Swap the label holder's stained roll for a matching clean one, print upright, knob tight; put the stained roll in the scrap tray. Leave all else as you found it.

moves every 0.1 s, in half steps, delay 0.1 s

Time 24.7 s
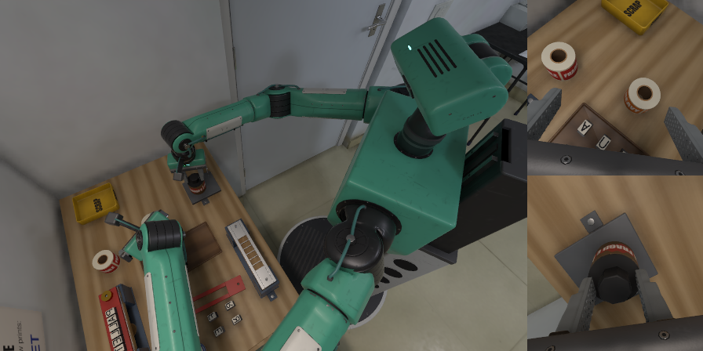C557 R442688369500600500400500492043e515648425 L415670313441575532547499588110e483634210

R504498500500576500500
R502498500500538500478
hold
R502498500500494500500
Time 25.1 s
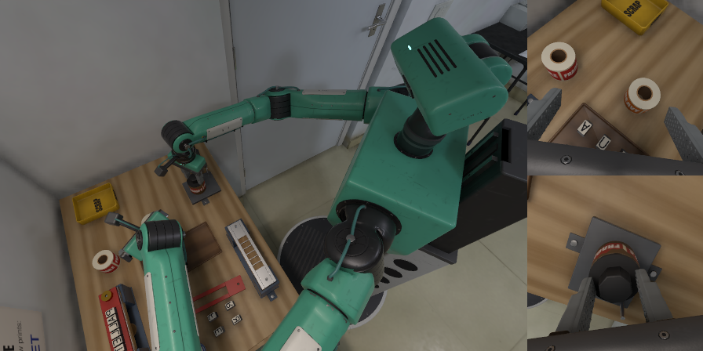C557 R442688369499600500411499546040e515650425 L415670313441575532547499588110e483634210

R504498500500454500500
R504498500500412500500
R502498502500388500500
R502498502500384502500
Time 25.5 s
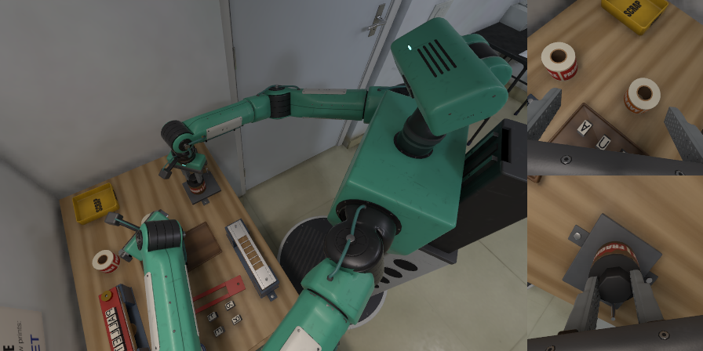C557 R442688369500600500401500517032e515649425 L415670313441575532547499588110e483634210

R502498502500384502500
R502498502500384502500
R502498500500384502500
R500498500500384502500
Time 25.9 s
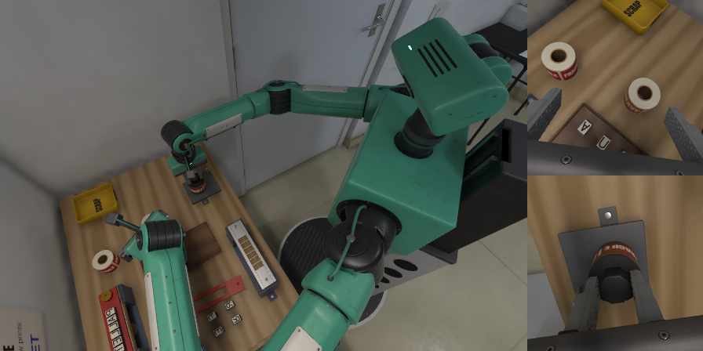C557 R442688369500600500421500438032e515645427 L415670313441575532547499588110e483634210

R500498500500384502500
R500498500498384502500e498494498
R500498500498384502500
R500498500498384504500
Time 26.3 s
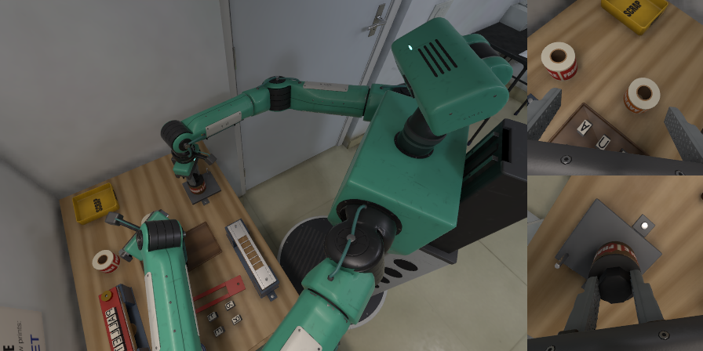C557 R442688370501600501493501400032e514642427 L415670313441575532547499588110e483634210

R500498498498384504500
R500498498498384502500
R500498498498384502500
R500498498498384502500
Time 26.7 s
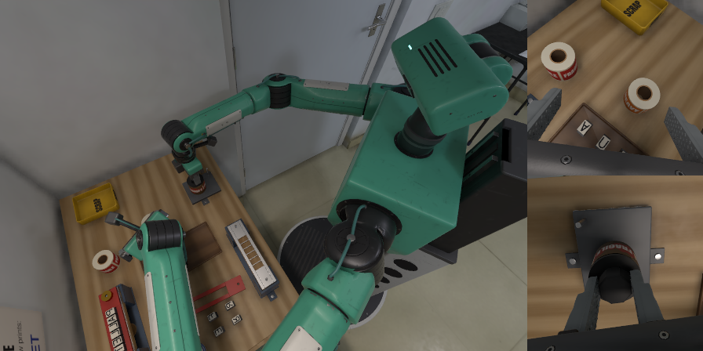C557 R442688370500600501569500428032e514639428 L415670313441575532547499588110e483634210

R500498498500382502500
R502498496500382502500
R502498496498384502500e498500496
R502498496498384502500
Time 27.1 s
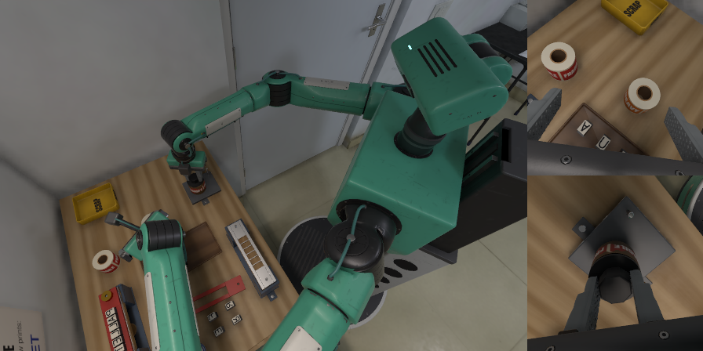C557 R442688370500600501599500514032e514637428 L415670313441575532547499588110e483634210

R502498496498384502500
R502498496500384502500
R502498496498384502500
R504498498498382502500
